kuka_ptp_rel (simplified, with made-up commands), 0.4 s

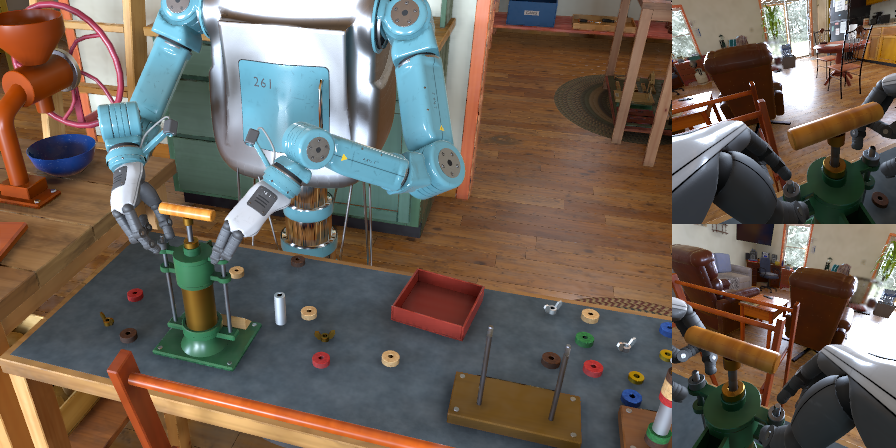R joints 35 16 -26 105 32 -75 46, 537 -65 218, 0 53 -85, 100 1 0, 17, tips 15 24 124, 15 69 125, 7 44 74. L joints 41 22 -38 105 33 -71 57, 536 49 217, 0 -53 -85, -100 -1 0, 17, tips 15 -24 124, 15 -69 126, 6 -44 75. Torso joints 347. Base. Camera 1319 493 788, -82 -26 -51, -30 95 0

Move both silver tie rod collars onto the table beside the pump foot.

R: GRIP(9.7)
R: SET_thumb({thumb_x -0.2, thumb_y 4.5, thumb_z 0.0})
R: SET_index({index_x 0.0, index_y -5.1, index_z 0.0})
L: GRIP(8.0)
L: SET_thumb({thumb_x -0.2, thumb_y -5.7, thumb_z 0.0})
L: SET_index({index_x 0.1, index_y 6.2, index_z 0.0})
